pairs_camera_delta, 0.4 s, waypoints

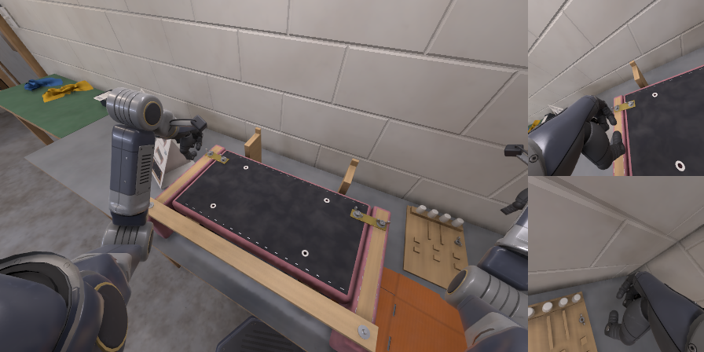R 698 99 553, 0 67 74, 97 -16 15, 13, tips 18 27 106, 17 67 107, 6 44 74, -10 40 66, -21 39 60. L -203 -67 591, 0 67 75, -16 74 -66, 4, tips 18 -33 106, 18 -61 108, 6 -44 74, -10 -41 66, -22 -39 60. Base. Camera 699, 0 -67 -75

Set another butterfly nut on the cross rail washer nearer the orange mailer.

R: position x=-2 y=+111 z=+118 rotation rx=+0.0 ry=+0.1 rz=+0.0 grip=+1 thumb thumb_x=+0 thumb_y=+0 thumb_z=+0 index index_x=+0 index_y=+0 index_z=+0 middle middle_x=+0 middle_y=+0 middle_z=+0 ring ring_x=+0 ring_y=+0 ring_z=-1 little little_x=+0 little_y=+0 little_z=+0 | L: position x=+0 y=+0 z=+0 thumb thumb_x=+0 thumb_y=-1 thumb_z=+0 index index_x=+0 index_y=+1 index_z=+0 middle middle_x=+0 middle_y=+0 middle_z=+0 ring ring_x=+0 ring_y=+0 ring_z=-1 little little_x=+0 little_y=+0 little_z=+0 | base forward=+0 left=+0 turn_left=+0.0
